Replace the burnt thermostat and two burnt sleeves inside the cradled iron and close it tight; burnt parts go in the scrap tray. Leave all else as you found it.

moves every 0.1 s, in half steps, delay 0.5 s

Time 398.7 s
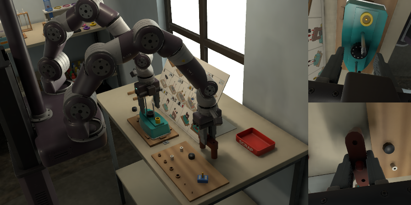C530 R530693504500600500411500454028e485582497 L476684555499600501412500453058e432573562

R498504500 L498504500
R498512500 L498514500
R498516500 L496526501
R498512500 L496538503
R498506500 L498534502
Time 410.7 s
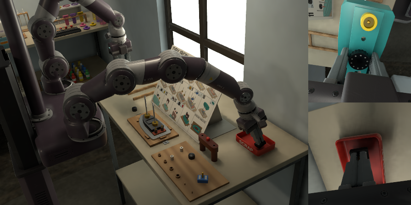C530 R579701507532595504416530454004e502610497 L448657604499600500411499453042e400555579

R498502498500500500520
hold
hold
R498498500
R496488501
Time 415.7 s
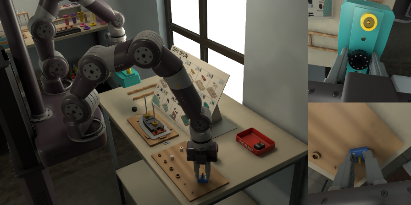C530 R520702468499600500599501483007e485585475 L448657604499600500411499453042e400555579

R496462503
R490442516500498500500
R484428530500494500500
R474426546500488500500
R468428559500486500500
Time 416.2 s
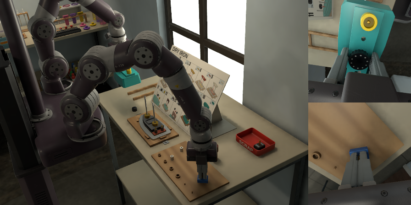C530 R520701468499600500599501483004e485583475 L448657604499600500411499453042e400555579

R463432570500484502500
R458436576500482502500
R455438581502480502500
R453440585502480502500
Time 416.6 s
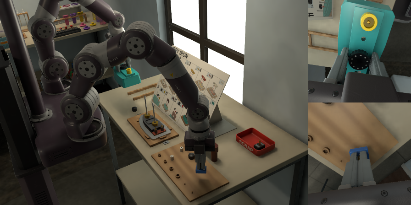C530 R518689472500600500599500486004e476573480 L448657604499600500412499453042e400555579

R450444590502478502500
R448450592502478502500
R448456594502478502500
R451460596502478502500
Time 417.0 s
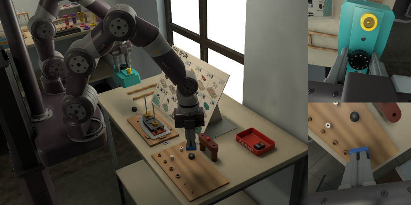C530 R511675488500600499600500498004e463563488 L448657604499600500411499453042e401555579

R449468598502478502500
R447474600502478502500
R446484602502480502500
R446492602502480502500
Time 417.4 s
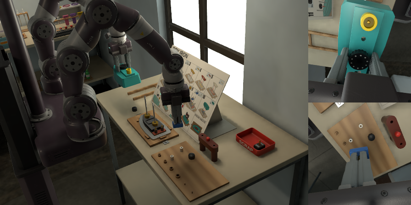C530 R501663507501600499599500514004e451557494 L448657604499600500411499453042e401555579

R447506598502480502500
R450522592502480502500
R460546578502484502500
R470568559502488502500
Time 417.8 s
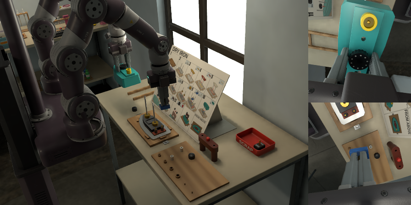C530 R490657528501600499596500530004e445556500 L448657604499600500411499453042e401555579

R481582535
R490588516502496500500
R497590505e535542550
R498586498e535544546
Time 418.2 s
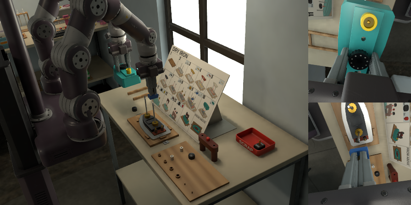C530 R480660548500600499590500543004e446559510 L448657604499600500411500453042e400555579

R498566498e527536533
R498544498e517528520
R498520498e509514509
R497506496e505506503
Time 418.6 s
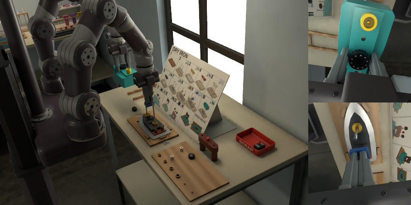C530 R477678555499600499588501547004e452567522 L448657604500600500411500453042e401555579

Re502502500
hold
hold
hold
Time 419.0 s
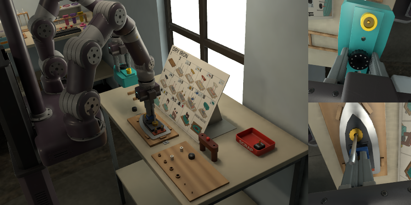C530 R476691555499600499588501547004e456573527 L448657604499600500411499453042e401555579

R500498498
hold
hold
R500504498
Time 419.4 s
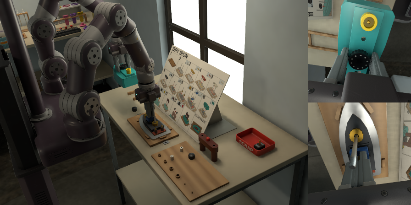C530 R476691555500600499588501547004e456573527 L448657604500600500411499453042e401555579

R500508498
R500508498
R500506498
R498506498
R498506498
R500504498
hold
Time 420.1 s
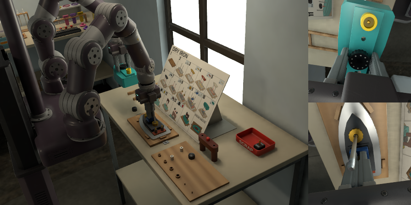C530 R477693555500600499588501547004e456574527 L448657604499600500411499453042e401555579

hold
R500498498
hold
hold
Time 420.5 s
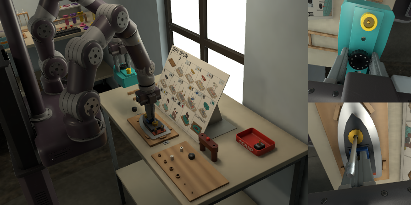C530 R476694555500600499588501547004e457575528 L448657604500600500411499453042e401555579

hold
R498498498500500500520
hold
hold
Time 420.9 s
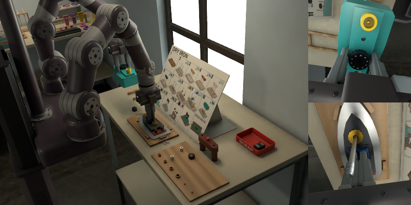C530 R477694555500600499588501547004e457575528 L448657604499600500411499453042e401555579

hold
hold
R500486498
R500470498
R500454498
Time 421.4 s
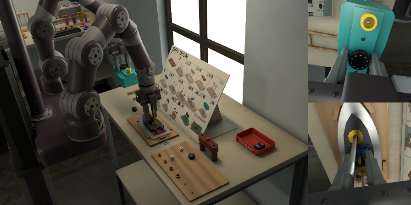C530 R477694555500600499588501547024e457575528 L448657604500600500411499453042e401555579

R500446498
R521450503
R549460507
R567470505
R573478500
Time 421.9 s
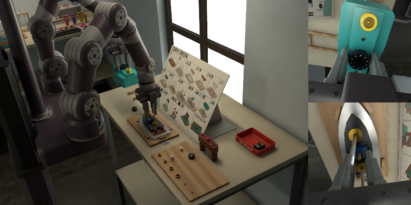C530 R477688555500600499588501547024e455571525 L448657604499600500411499453042e401555579

R552482479
R520484455
R492494441
R479508436
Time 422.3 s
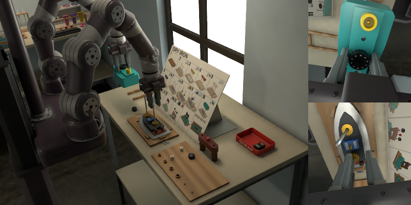C530 R486679556499600499588501547024e457569522 L448657604500600500411500453042e401555579

R478536446
R485562464
R491562481
R497544492
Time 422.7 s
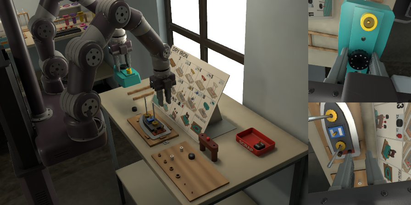C530 R492677548499600500588501547024e458567517 L448657604499600500411499453042e400555579

R497522496
hold
hold
hold
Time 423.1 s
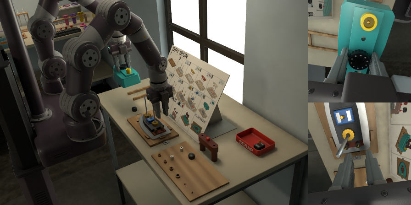C530 R489687540499600499588501547024e461570517 L448657604499600500412499453042e401555579

R500510500500502500496
R498522500
R498534498
R498542498
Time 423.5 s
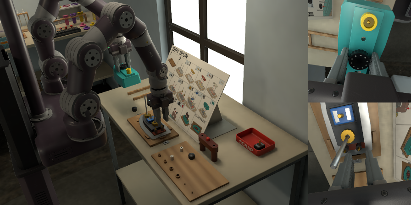C530 R489690540499600499588501547024e463572518 L448657604500600500411500453042e400555579

R498536498
R498522498
R498510498
hold
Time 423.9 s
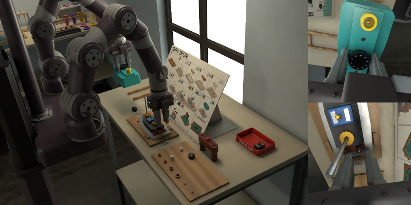C530 R489695540499600499589501546024e465575520 L448657604499600500411499453042e401555579

hold
hold
R500498500502500500480
hold
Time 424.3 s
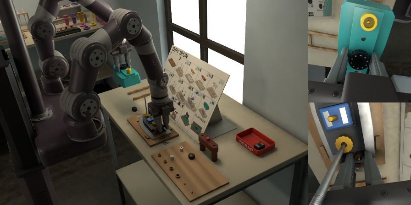C530 R488701540499600499589501546020e467579522 L448657604499600500411499453042e400555579

R498498498
hold
R498490498
R500476498
R500462498
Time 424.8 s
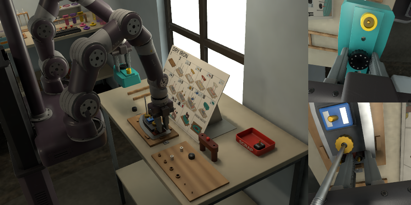C530 R488701540499600500589501546012e468579522 L448657604499600500411499453042e400555579

R500450498500498500500
R511446492500486498500
R528448484499468496500
R547458473497446496500
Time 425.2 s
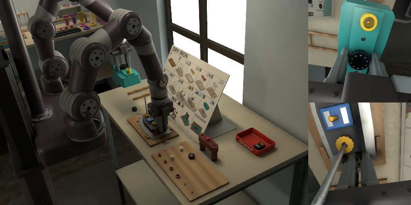C530 R488700540499600500589501546012e466578521 L448657604499600500411499453042e400555579

R568470464497428492500
R581484458497414490500
R589492455496404488500
R594496453494398487500
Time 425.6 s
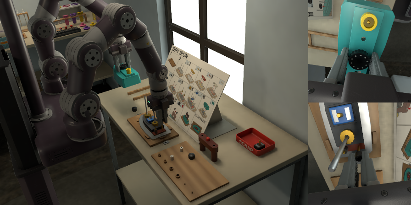C530 R490689539501600500585499553012e463571515 L448657604500600500411499453042e400555579

R596500450490396487500
R599502454488394486500
R599504460488394486500
R600502466486396486500
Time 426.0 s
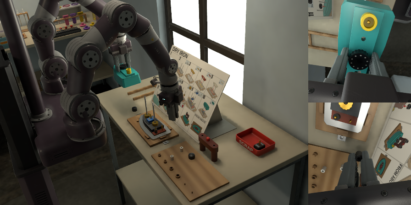C530 R506684532505600501543497590012e468570509 L448657604500600500411499453042e401555579

R603502470484396484500
R604502476482396484500
R605502483480396485500
R606504491480398485500
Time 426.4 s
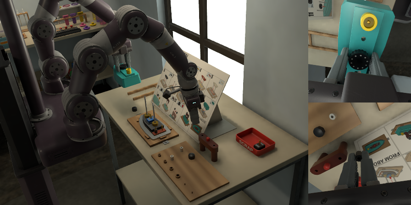C530 R526684522512599502467502594012e477575504 L448657604500600500411500453042e400555579

R609510497477398483500
R599524498477406483500
R581540499480424487500
R555546501486448490500
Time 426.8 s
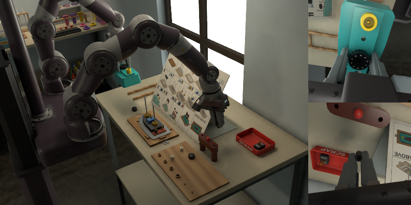C530 R549685516519598503411516543012e487584501 L448657604500600500411500453042e400555579

R527540502493472493500
R506526501
R500512502
hold
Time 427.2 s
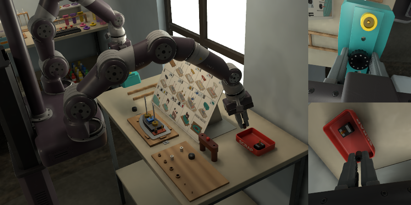C530 R570689515525597504407525472012e498600501 L448657604500600500411500453042e400555579

hold
hold
hold
hold
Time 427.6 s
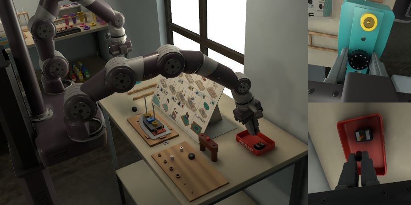C530 R576696515528596504415527454012e500607501 L448657604499600500411499453042e400555579

R494496501
hold
hold
hold
R500516498
